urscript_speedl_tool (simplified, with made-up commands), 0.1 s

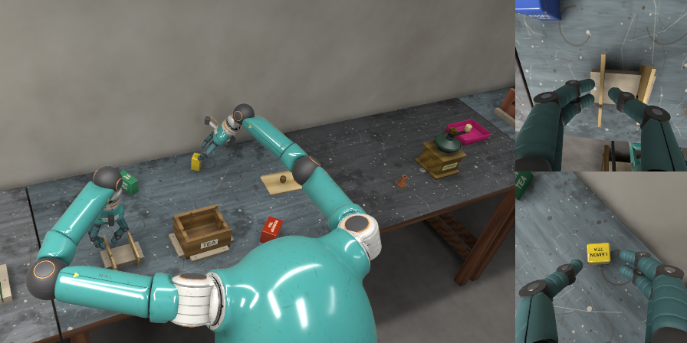R -54 1146 1431, -53 84 11, 21 0 98, 49, tips 0 -34 146, 12 32 147, -12 32 147. L -296 1147 979, -6 100 -2, 89 7 45, 17, tips 0 18 145, 12 -16 146, -12 -16 146. Base. Camera 1227, 8 65 76, 99 -12 0

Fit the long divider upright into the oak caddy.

right: speedl(in_tool([0.000, 0.000, 0.000, 0.00, 0.00, 0.00]), a=5)
right: rq_move(155)
right: set_thumb([0.000, 0.000, 0.000])
right: set_index([0.000, 0.000, 0.000])
right: set_middle([0.000, 0.000, 0.000])
left: speedl(in_tool([-0.004, 0.005, 0.062, 0.00, 0.00, 0.00]), a=5)
left: rq_move(234)
left: set_thumb([0.000, -0.020, 0.000])
left: set_index([0.000, 0.022, -0.001])
left: set_middle([0.000, 0.022, -0.001])
set_base([0.000, 0.000, 0.00])
